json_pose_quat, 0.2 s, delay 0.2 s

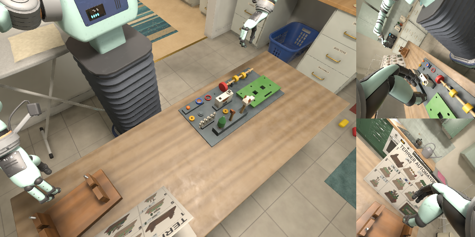R 485 -429 274, 0 0 -100, 99 -16 0, 42, tips 13 12 104, 20 66 105, 5 67 105. L 473 376 237, 21 -2 -98, 12 99 1, 28, tips 13 -19 105, 20 -59 106, 5 -59 105. Base. Camera 767 -285 699, -40 37 -84, 69 73 -1
{"right": {"position": [0.485, -0.429, 0.274], "rotation": [0.001, -0.761, -0.648, 0.001], "gripper": 0.042, "thumb": [0.013, 0.012, 0.104], "index": [0.020, 0.066, 0.105], "middle": [0.005, 0.067, 0.105]}, "left": {"position": [0.473, 0.376, 0.237], "rotation": [0.105, 0.061, 0.993, -0.003], "gripper": 0.028, "thumb": [0.013, -0.019, 0.105], "index": [0.020, -0.059, 0.106], "middle": [0.005, -0.059, 0.105]}, "base": [0.000, 0.000, 0.000]}

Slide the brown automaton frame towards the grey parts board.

{"right": {"position": [0.484, -0.429, 0.240], "index": [0.020, 0.067, 0.105]}, "left": {"position": [0.473, 0.376, 0.202]}}
